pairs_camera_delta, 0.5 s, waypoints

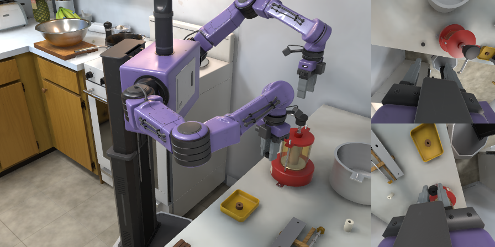R 265 97 1145, 0 86 51, -59 -41 69, 24. L 426 -115 1276, 0 86 50, -65 38 -66, 60. Base. Camera 1662, 0 -86 -51

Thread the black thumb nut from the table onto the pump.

R: position x=+35 y=-92 z=-22 rotation rx=+0.2 ry=-56.7 rz=-33.3 grip=-24 | L: position x=+21 y=+55 z=+105 rotation rx=+0.5 ry=-0.1 rz=+0.0 | base forward=+0 left=+0 turn_left=+0.0
